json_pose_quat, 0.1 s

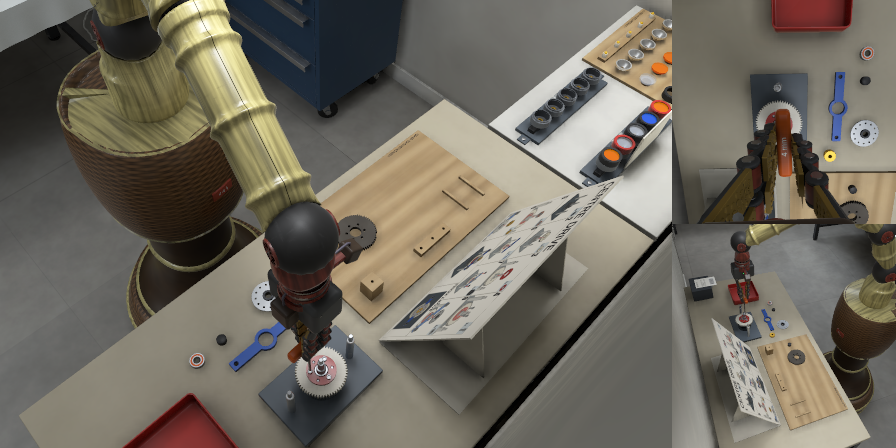R 666 -245 210, 0 0 -100, -99 12 0, 15. Base. Camera 908 -507 1039, -34 45 -83, 79 61 1
{"arm": {"position": [0.666, -0.245, 0.210], "rotation": [0.000, 0.665, -0.747, 0.003], "gripper": 0.015}, "base": [0.000, 0.000, 0.000]}

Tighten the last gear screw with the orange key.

{"arm": {"position": [0.665, -0.245, 0.209], "rotation": [0.003, 0.833, -0.553, 0.004], "gripper": 0.000}}
